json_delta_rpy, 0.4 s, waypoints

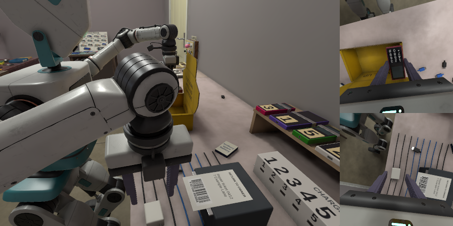R 389 -384 88, -3 20 -98, 99 15 0, 65. L 480 188 115, -1 1 -100, -1 100 1, 52. Camera 405 -637 405, 8 89 -46, 100 -10 -1

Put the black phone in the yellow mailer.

{"right": {"position": {"x": -0.1, "y": 0.1, "z": -0.1}, "rotation": {"roll": 0.1, "pitch": 0.0, "yaw": 0.0}}, "left": {"position": {"x": 5.5, "y": -39.4, "z": -0.5}, "rotation": {"roll": -0.4, "pitch": -0.6, "yaw": -1.5}, "grip": 0.33}}
